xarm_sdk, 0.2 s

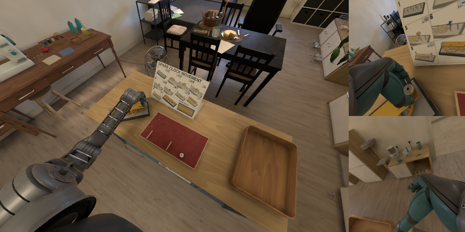R 254 -553 293, 78 25 -57, 9 -95 -29, 96, tips 15 -12 123, 21 106 124, 4 106 125, -13 107 122. L 515 541 93, 1 -1 -100, -75 -66 0, 31, tips 15 -24 124, 23 -70 125, 7 -70 125, -10 -40 66. Base. Head 36 59. Camera 215 40 787, 42 31 -85, 59 -81 0
right.set_servo_cartesian([254.4, -553.1, 292.5, -153.5, -50.2, -15.5])
right.set_gripper_position(850)
right.move_thumb(14.9, -12.0, 123.1)
right.move_index(21.1, 105.6, 124.2)
right.move_middle(3.9, 106.3, 125.3)
right.move_ring(-12.6, 106.7, 121.6)
left.set_servo_cartesian([515.0, 540.9, 93.4, 179.8, -0.8, -48.6])
left.set_gripper_position(276)
left.move_thumb(14.9, -23.8, 123.8)
left.move_index(23.4, -69.8, 125.2)
left.move_middle(6.6, -70.0, 124.9)
left.move_ring(-9.8, -40.0, 65.6)
base.move(0.0, 0.0, 0.0)
head.move(36.0, 58.7)

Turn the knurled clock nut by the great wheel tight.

right.set_servo_cartesian([254.5, -553.1, 292.6, -153.4, -50.2, -15.5])
left.set_servo_cartesian([515.3, 540.6, 92.9, 179.9, -0.3, -22.1])
left.move_thumb(14.9, -24.0, 123.9)
left.move_index(23.5, -69.9, 125.3)
left.move_middle(6.6, -70.1, 124.9)
left.move_ring(-9.8, -40.1, 65.2)
